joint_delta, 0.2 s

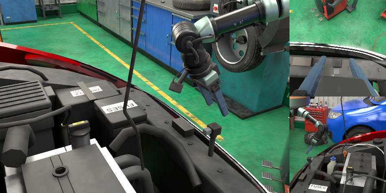R joints -38 107 105 114 67 97 -24, 339 -16 173, -34 36 -87, 73 69 0, 56. Torso joints 717. Camera 1077 -3 570, -85 -26 -46, -29 96 1

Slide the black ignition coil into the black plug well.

R497497506497500499495500
